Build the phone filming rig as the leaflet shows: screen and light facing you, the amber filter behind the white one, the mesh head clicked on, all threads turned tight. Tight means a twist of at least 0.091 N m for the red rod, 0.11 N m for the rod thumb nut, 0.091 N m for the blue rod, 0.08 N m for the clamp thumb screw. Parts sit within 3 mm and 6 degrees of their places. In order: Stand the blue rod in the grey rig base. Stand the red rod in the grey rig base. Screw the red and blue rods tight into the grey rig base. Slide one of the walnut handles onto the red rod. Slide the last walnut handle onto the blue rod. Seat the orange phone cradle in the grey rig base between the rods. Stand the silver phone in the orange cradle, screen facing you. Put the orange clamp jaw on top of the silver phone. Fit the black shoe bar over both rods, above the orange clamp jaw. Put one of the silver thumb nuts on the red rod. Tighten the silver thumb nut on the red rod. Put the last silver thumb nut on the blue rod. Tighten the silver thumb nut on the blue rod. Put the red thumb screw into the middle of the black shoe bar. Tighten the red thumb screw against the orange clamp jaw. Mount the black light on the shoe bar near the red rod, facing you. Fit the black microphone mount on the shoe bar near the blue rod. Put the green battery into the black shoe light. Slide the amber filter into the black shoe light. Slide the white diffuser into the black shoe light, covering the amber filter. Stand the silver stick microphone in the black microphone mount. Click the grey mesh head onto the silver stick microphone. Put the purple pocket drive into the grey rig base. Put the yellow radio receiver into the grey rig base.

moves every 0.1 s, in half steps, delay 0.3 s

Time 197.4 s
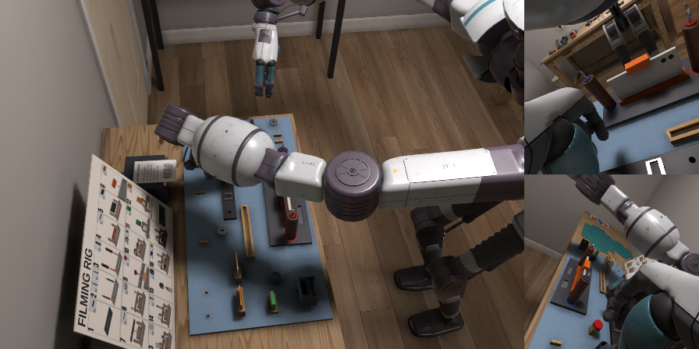C553 R505747516496598480484479403032t521531654i533584655m509584654e596710620 L479777464502600503405502470030t524477635i524406637m508446593e547712407

hold
hold
L500520498t501499499i501502499
L500538498t500498500i500502500m500500499
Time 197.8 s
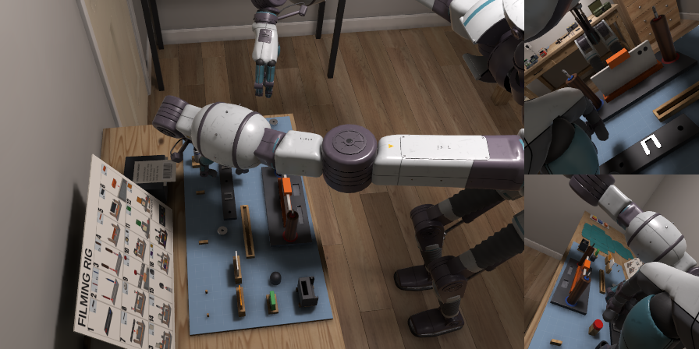C553 R505747516496598479485479403032t521531654i533584655m509584654e596710620 L477781465501600501401501489030t524477635i524406637m508446593e548712422

L500546500t500499499i500501499m501500500
L498538500t500499500
L500524498t500498500i500503499m500500498
L500510500t501496500i501505499m500501496
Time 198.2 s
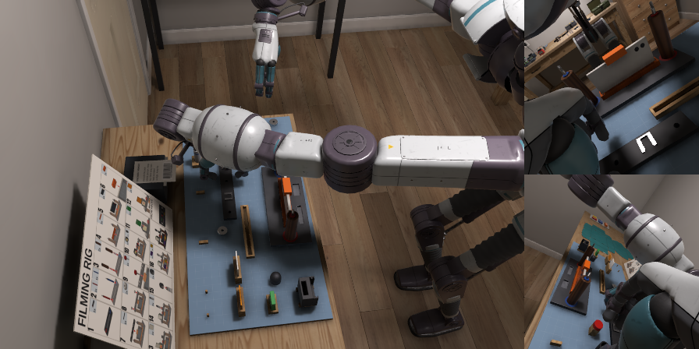C553 R505747516496598479484479403032t521531654i533584655m509584654e596710620 L477785464500600500401500488029t524476634i525408636m508446593e548714423

Lt500500499i500500499m500500501
Li500498500m500500502
hold
L500502500
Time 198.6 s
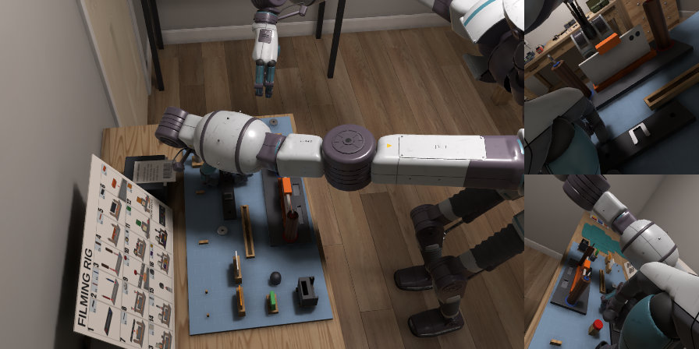C553 R505747516496598479484479403032t521531654i533584655m509584654e596710620 L477790464500600500401500488025t524474634i525411635m509446591e549717427

L500504500t500501500
L500506500
L500506500t500498500i500502500
L500506500t500495500i500505500
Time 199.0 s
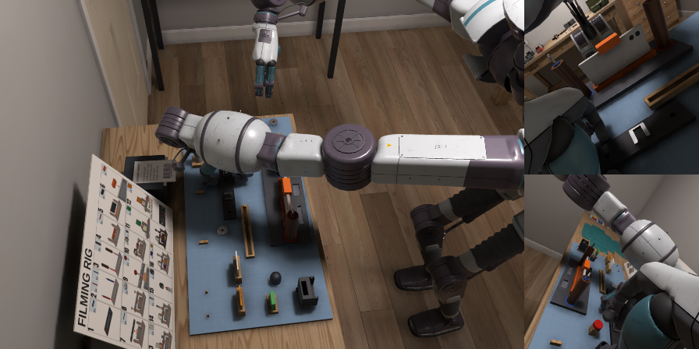C553 R505747516496598479484479403032t521531654i533584655m509584654e596710620 L477790464500600500401500488027t524475633i525409635m509446593e549717427

hold
L498504500t500496500
Li500505500
Lt500498500
